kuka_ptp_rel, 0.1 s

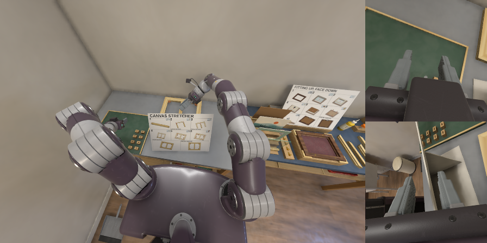R joints -14 53 22 43 -132 -85 -83, 503 92 307, -40 67 -63, 87 6 -49, 40. L joints 56 22 65 74 -60 -40 22, 427 507 176, 77 15 -62, 20 -98 2, 48. Torso joints 875. Base. Camera 14 14 879, 55 8 -83, 15 -99 0

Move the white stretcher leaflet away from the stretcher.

R: PTP_REL {A1 2.29, A2 -5.96, A3 3.25, A4 4.97, A5 1.16, A6 2.44, A7 -1.81}
